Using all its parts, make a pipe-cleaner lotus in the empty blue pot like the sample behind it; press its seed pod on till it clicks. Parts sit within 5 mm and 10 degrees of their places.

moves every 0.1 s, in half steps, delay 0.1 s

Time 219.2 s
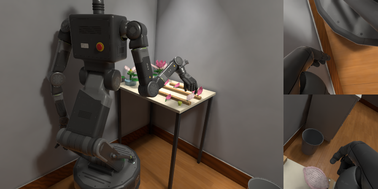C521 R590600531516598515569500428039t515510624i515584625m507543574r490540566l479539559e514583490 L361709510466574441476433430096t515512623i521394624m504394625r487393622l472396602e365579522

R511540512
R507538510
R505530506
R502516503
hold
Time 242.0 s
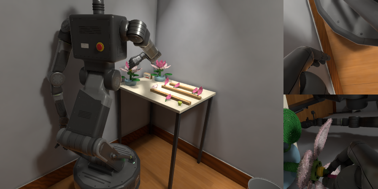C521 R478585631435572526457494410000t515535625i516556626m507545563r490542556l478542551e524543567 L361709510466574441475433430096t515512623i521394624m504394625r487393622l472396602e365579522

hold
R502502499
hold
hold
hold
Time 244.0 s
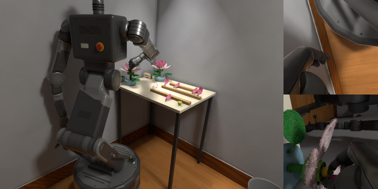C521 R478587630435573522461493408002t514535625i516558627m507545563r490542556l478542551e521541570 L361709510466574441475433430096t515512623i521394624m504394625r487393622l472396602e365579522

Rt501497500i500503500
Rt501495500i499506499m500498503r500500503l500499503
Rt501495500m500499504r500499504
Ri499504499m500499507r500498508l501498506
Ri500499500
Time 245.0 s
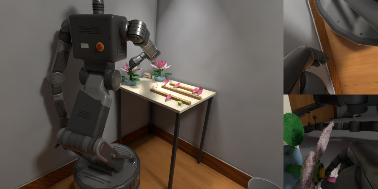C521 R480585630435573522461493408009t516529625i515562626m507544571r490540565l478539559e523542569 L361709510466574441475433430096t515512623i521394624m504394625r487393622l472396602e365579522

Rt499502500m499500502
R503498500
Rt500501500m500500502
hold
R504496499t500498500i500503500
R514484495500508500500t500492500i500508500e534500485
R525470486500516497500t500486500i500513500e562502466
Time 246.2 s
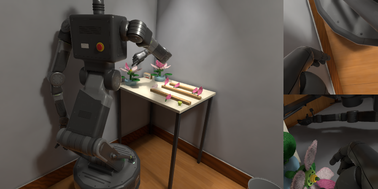C521 R491574624445576536441496419034t515513625i515581626m506544574r490540566l479539559e543544555 L361709510466574441475433430096t515512623i521394624m504394625r487393622l472396602e365579522

R548470464500540493500e552512423
R548480464498540494500
R548484464498540494500
R548492467498538494500
R549496468498540494500
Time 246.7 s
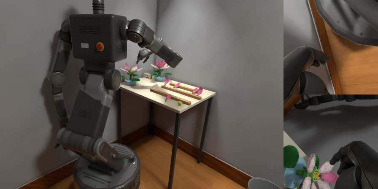C521 R504567614465579551417500444036t515512625i515581625m506544574r490540566l479539559e557546535 L361709510466574441476433430096t515512623i521394624m504394625r487393622l472396602e366579522

R546506471496538495500
R547514472495540494500
R543524477495540494500
R541530481496540495500
R536538485495540496500
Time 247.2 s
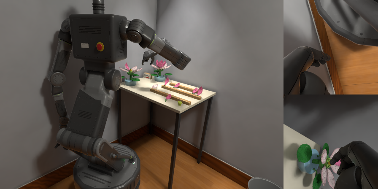C521 R516570607489582557403504476036t515512625i515581625m506544574r490540566l479539559e564544517 L361709510466574441476433430096t515512623i521394624m504394625r487393622l472396602e366579522

R533544490494540495500
R529550498494540495500
R525554504494538495500
R523558508495538496500
R518562511495540496500
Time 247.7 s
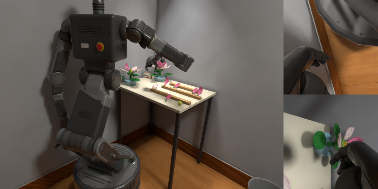C521 R525581604512584552401507510036t515512625i515581625m506544574r490540566l479539559e566545507 L361709510466574441476433430096t515512623i521394624m504394625r487393622l472396602e365579522

R515568516495540496500
R511570522494540495500
R509572526493538498500
R508568527493534498500
R505558524496524498500
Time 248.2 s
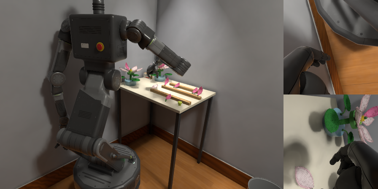C521 R530598608530586540410511543036t515512625i515581625m506544574r490540566l479539559e561553508 L361709510466574441476433430096t515512623i521394624m504394625r487393622l472396602e365579522

R506544521499516498500
R504526512
hold
hold
hold
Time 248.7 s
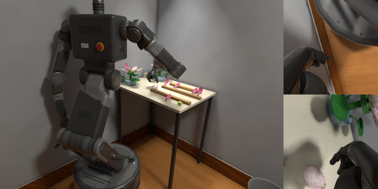C521 R531608611536587535417513554036t515512625i515581625m506544574r490540566l479539559e556558510 L361709510466574441476433430096t515512623i521394624m504394625r487393622l472396602e365579522

hold
hold
R500498503
hold
hold
R500500503
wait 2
R505512506497502500500
R510524513
R515534516499504498500
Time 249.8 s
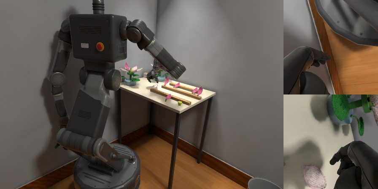C521 R532609612536587534417513554036t515512625i515581625m506544574r490540566l479539559e556558511 L361709510466574441476433430096t515512623i521394624m504394625r487393622l472396602e366579522

R516538518
R514536515
R511528512
hold
R502504503
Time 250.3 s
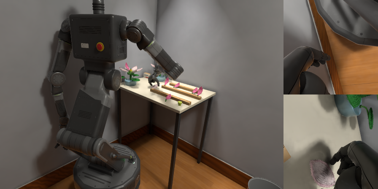C521 R535618615537587533418514555036t515512625i514581625m506544574r490540566l479539559e553560514 L361709510466574441476433430096t515512623i521394624m504394625r487393622l472396602e365579522

hold
Ri501501500
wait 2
Rt500503500i500497500
Rt500505500i500495500
hold
Rt500504500i500495500
Rt500504500i500495500
Rt500504500i500495500
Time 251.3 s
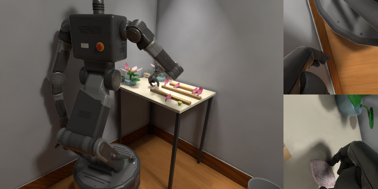C521 R535618615537587533418514555029t515516625i515577625m506544574r490540566l479539559e553560514 L361709510466574441476433430096t515512623i521394624m504394625r487393622l472396602e366579522

Rt500504500i500495500
Rt500505500i500494500
Rt500503499i500496499
Rt500507498i501492498m500500497r500500497l500501498
R500496503t501508498l501500497
R498480504t501510499i501491499m500500497
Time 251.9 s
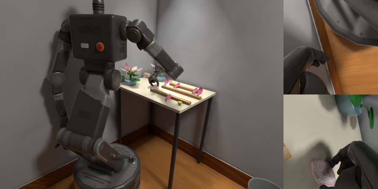C521 R535618615537587533418514555023t515519624i515572625m506544574r490540566l479539559e553560514 L361709510466574441476433430096t515512623i521394624m504394625r487393622l472396602e365579522

R494458505498500501500m500500497r500500497l501501498
R486432508m500500497l501500498
R474416509495500504500i501490498m500500497r500500497l500500498
R463404510490500510500m500500497r500500497l500500498
R454398512485500516500t500510498m500500497l500500498
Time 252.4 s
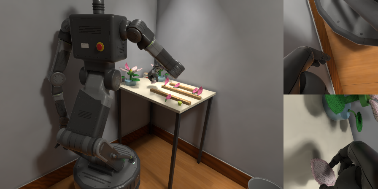C521 R532606616536588532418514555022t515521625i515572626m506544569r490540561l479539555e555557516 L361709510466574441476433430096t515512623i521394624m504394625r487393622l472396602e365579522

R447400513480498520500t501511498i502489498m500500497r500501497l500501498
R440404510478498521500t501513497i502488497m500500497l500501498
R430412507477498522500t501514497i502487497r500501498
R425420507475498524500t501515497i502486497m500501498r500501498l500501499
R416430505475498526500l500501499
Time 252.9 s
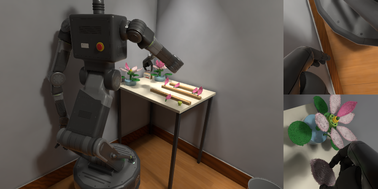C521 R518582618521596518415508552022t515521624i515572625m506544564r490541558l478541552e555552529 L361709510466574441476433430096t515512623i521394624m504394625r487393622l472396602e365579522

R409440506475498526500r500501499
R401458505475498524500r500502499
R395476504477498522500
R397504503480498520500
R402526503483498518500
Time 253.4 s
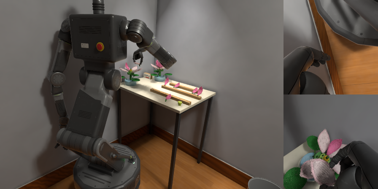C521 R493569618500600497413501550022t515521624i516572625m506545563r490543556l478542551e546550546 L361709510466574441476433430096t515512623i521394624m504394625r487393622l472396602e366579522

R420544503488498511500
R438552504
R465548504
R484542502
R498524501
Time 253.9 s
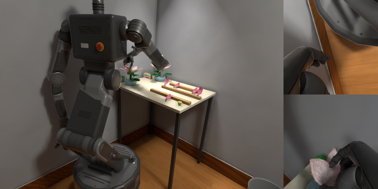C521 R474579618492599489413498549022t515521624i516572625m506545563r490543556l478542551e536556550 L361709510466574441475433430096t515512623i521394624m504394625r487393622l472396602e365579522

hold
hold
hold
R504506502498504501500
R506512501
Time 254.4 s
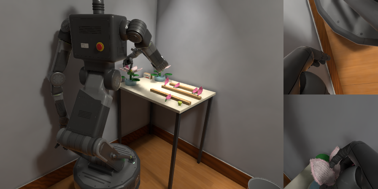C521 R474582618491599489413498549022t515521624i516572625m506545563r490543556l478542551e535557549 L361709510466574441475433430096t515512623i521394624m504394625r487393622l472396602e365579522

R506514501498504501500
R504510502
hold
R501504502
hold
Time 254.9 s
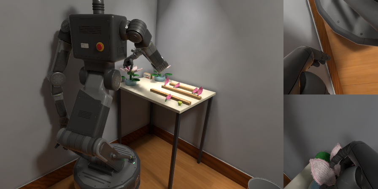C521 R474584618491599488414498551022t515521624i516572625m506545563r490543556l478542551e535558548 L361709510466574441475433430096t515512623i521394624m504394625r487393622l472396602e366579522

R498504501
hold
R501504502
R504502502
hold
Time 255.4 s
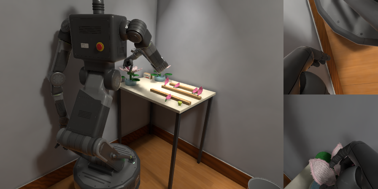C521 R474585618491599488414498551022t515521624i516572625m506545563r490543556l478542551e535558548 L361709510466574441475433430096t515512623i521394624m504394625r487393622l472396602e366579522

hold
Rt502515497i501486497
hold
hold
hold
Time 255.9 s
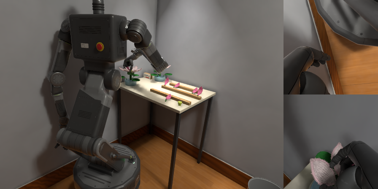C521 R474585618491599488414498551022t516521624i515572625m506545563r490543556l478542551e535558548 L361709510466574441475433430096t515512623i521394624m504394625r487393622l472396602e366579522

R503500500
hold
hold
hold
R503504500502496499500
R503508500502494499500
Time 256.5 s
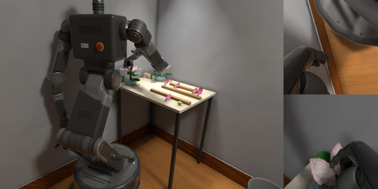C521 R474586618491599488414498551022t516521624i515572625m506545563r490543556l478542551e535558548 L361709510466574441475433430096t515512623i521394624m504394625r487393622l472396602e366579522

R504510499502494499500
R503510500502496499500
R503506500
hold
hold
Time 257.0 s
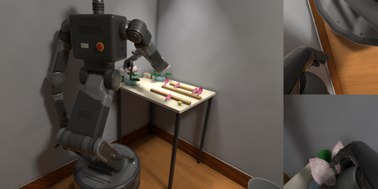C521 R475588618492599490412498547022t516521624i515572625m506545563r490543556l478542551e535559547 L361709510466574441475433430096t515512623i521394624m504394625r487393622l472396602e366579522

hold
Rt500507499i501493499
Rt499500500i500499500
Rt500499500i500501500
Rt500498500i500502500
Rt500498500i500502500
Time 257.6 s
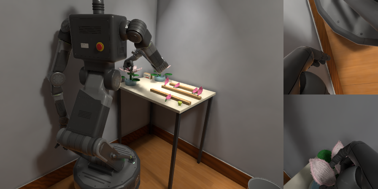C521 R475588618492599490412498547025t516519625i515573625m506545563r490543556l478542551e535559547 L361709510466574441475433430096t515512623i521394624m504394625r487393622l472396602e366579522

Rt500497500i500502500
Rt500497500i500503500m500500501
Rm500499505r500499502l500499501
Ri500502500m500500506r500498506l501498505
Rm500500506r500498506
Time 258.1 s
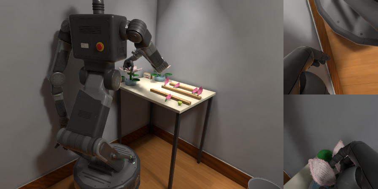C521 R475588618492599490412498548029t516516624i515577625m506544566r490542557l478541551e535559547 L361709510466574441475433430096t515512623i521394624m504394625r487393622l472396602e366579522

R501494502m500500504
R502484503r500500502l500500502
R504476505r500500502
R504476505m500500502l500500502
R502482503500498500500t499500500m500500503r500500502
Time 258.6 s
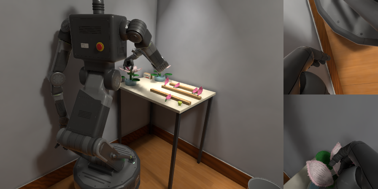C521 R475584618492599490412498548030t516516624i515577625m506544571r490541563l478540557e535558548 L361709510466574441475433430096t515512623i521394624m504394625r487393622l472396602e366579522

Rr500500502l500500502
hold
R503500500
Rr500499501
R503496500500502500500t500503500i500497500l501499501
R506480501500506500500t500509500i500492500
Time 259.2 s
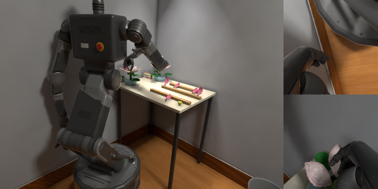C521 R475583618492599490412498547030t515516624i515577625m506544574r490540566l478540559e536557549 L361709510466574441475433430096t515512623i521394624m504394625r487393622l472396602e366579522

R510458497500512500500t500502500i500496500
R516432495500522500500t501506499i501494499m500500499r500500499l500500499
R521416492500530500500t500501500i500498500m500500501r499500500l500501500
R526406488502536499500t500504500i500496500
R530408483502536499500t500503500m500500501r500500501
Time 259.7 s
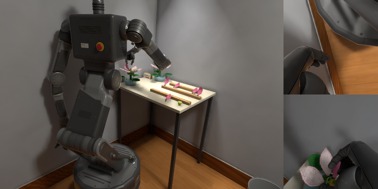C521 R479568617491599492421498561020t515522624i515570625m506544574r490540566l479539559e539554549 L361709510466574441475433430096t515512623i521394624m504394625r487393622l472396602e366579522

R530410480500538500500t500504500i500496500
R532418479500538500500t500501500i500499500
R535424476500540500500t500506499i500494499m500500499r500501499l500500499
R537428472500540497500t500501500i500498500m499500500r500501500l500499500
R541434471499540498500t500503499i500497499m499500500
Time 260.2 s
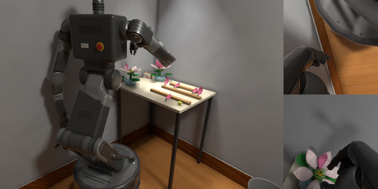C521 R486547611489599497446497584012t515527624i515566625m506544574r490540566l479540559e547547548 L361709510466574441476433430096t515512623i521394624m504394625r487393622l472396602e366579522

R544442472499538498500t500507499i501493499m500500498r500500498l500500498
R551450481499538498500t499500500i500499500m501500500r500499500l501500500
R555454493500538497500t500504499i500496499m501500499r500500499l500500499e534458492
R562464506499540498500t500496501i499505501m500500502r500500501l500500501e539452486
R567470512499540498500e538452484
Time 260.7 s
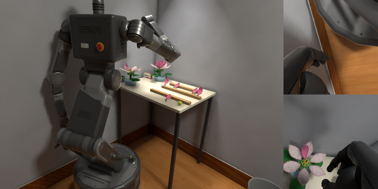C521 R498533606491600501478497597006t515531623i516561624m507543573r490540565l479539559e554539546 L361709510466574441476433430096t515512623i521394624m504394625r487393622l472396602e365579522

R572480516499538498500e540458473
R576486515500538497500e536462471
R578492511500540497500e529474468
R578500507500540497500
R580506503500540497500
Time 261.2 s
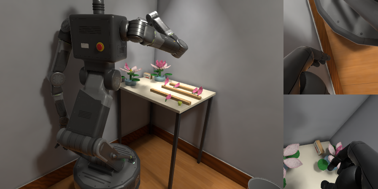C521 R517529609493600503512498599012t515528624i515565625m506544575r490540566l478539559e563529540 L361709510466574441476433430096t515512623i521394624m504394625r487393622l472396602e365579522

R581512501499540498500
R579516498499538498500
R575520493500538497500
R573524487500540497500
R571526484499540498500
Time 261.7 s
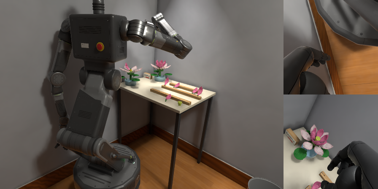C521 R537533607496600506545497589012t515528624i515565625m506544575r490540566l478539559e567529531 L361709510466574441476433430096t515512623i521394624m504394625r487393622l472396602e366579522

R567530482498540497500
R563532477498540497500
R558534474498538497500
R556534471499538498500
R552536466499540498500
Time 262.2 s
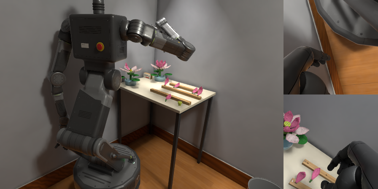C521 R553541601499600505572497569012t515528624i515565625m506544575r490540566l478539559e570531522 L361709510466574441476433430096t515512623i521394624m504394625r487393622l472396602e366579522

R547538462499540498500
R543540457498540497500
R537540457498538497500
R534542452496538498500
R529544448497540500500e506502461
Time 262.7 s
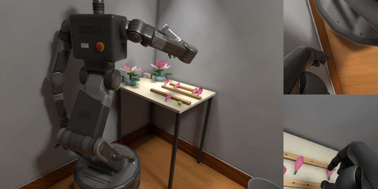C521 R565551590502600504591496540012t515528624i515565625m506544575r490540566l478539559e571533512 L361709510466574441476433430096t515512623i521394624m504394625r487393622l472396602e366579522

R525546444497540500500e506494458
R521546442497540500500e509484458
R518546441496540498500e507486462
R517548442496540498500e505492464
R519548453497538500500e501496472
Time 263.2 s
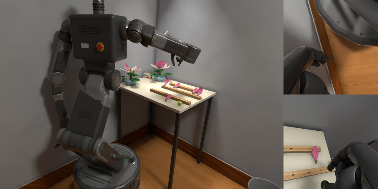C521 R571563575504600501600496506012t515528624i515565625m506544575r490540566l478539559e572531502 L361709510466574441476433430096t515512623i521394624m504394625r487393622l472396602e365579522

R531550464497538500500e501498482
R542554483497540500500e497508500
R548552497497538500500
R531532504497524500500
R512514503
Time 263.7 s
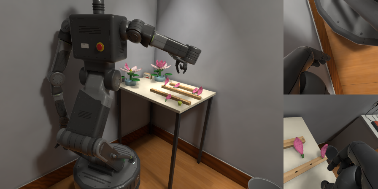C521 R580576568504600498596496474012t515528624i515566625m506544575r490540566l478539559e572532500 L361709510466574441476433430096t515512623i521394624m504394625r487393622l472396602e365579522

hold
hold
hold
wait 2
R496498505
R496498505
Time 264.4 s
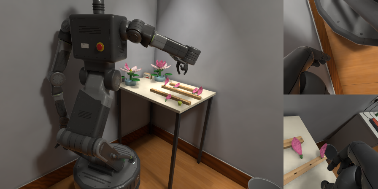C521 R581577568504600498596496472012t515528624i515566625m506544575r490540566l478539559e571533500 L361709510466574441476433430096t515512623i521394624m504394625r487393622l472396602e365579522

hold
hold
R522522506500516500500
R547546509500530500500
R564564515498540501500
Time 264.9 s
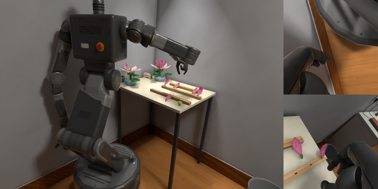C521 R581578569504600498595496469012t515528624i515566625m506544575r490540566l478539559e571534501 L361709510466574441476433430096t515512623i521394624m504394625r487393622l472396602e365579522

R565564516497540500500
R567568519497540500500
R568568521499538498500
R564564522499534498500e480518563
R554556522499526498500
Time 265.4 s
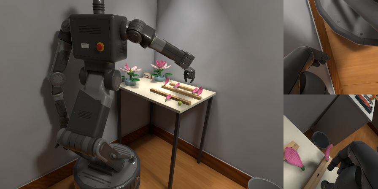C521 R598595572502600495579496439012t515528624i515566625m506544575r490540566l478539559e566542513 L361709510466574441476433430096t515512623i521394624m504394625r487393622l472396602e365579522

R540544517499518498500
R524532512499512498500
R510516507
hold
hold
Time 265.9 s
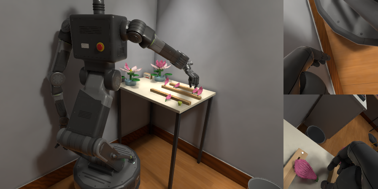C521 R607606575501600494569495427012t515528624i515566625m506544575r490540566l478539559e562545525 L361709510466574441476433430096t515512623i521394624m504394625r487393622l472396602e365579522

hold
hold
Re505492496
Re512480499
Re516470501
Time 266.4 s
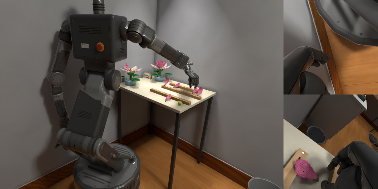C521 R607606576501600494569495428012t515528624i515566625m506544575r490540566l478539559e563544524 L361709510466574441476433430096t515512623i521394624m504394625r487393622l472396602e365579522

Re516468501
Re514468502
Re512468503
Re511468504
Re509472506
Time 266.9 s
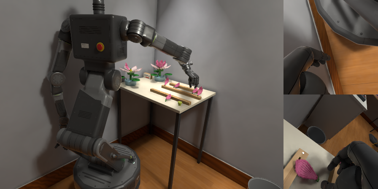C521 R607605576502600494569495428012t515528624i515566625m506544575r490540566l478539559e566537525 L361708510466574441476433430096t515512623i521394624m504394625r487393622l472396602e365579522

Re508476504
hold
hold
hold
R500512503498500494500
R500524503493500488500
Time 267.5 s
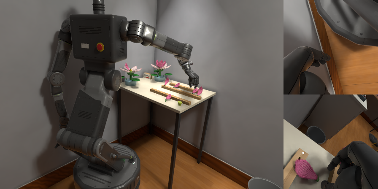C521 R607605576501600494569495428012t515528624i515566625m506544575r490540566l478539559e568532526 L361709510466574441476433430096t515512623i521394624m504394625r487393622l472396602e365579521

R496534505490500483500
R499536506490500483500
R500540503493500488500
R502540499
R502526499
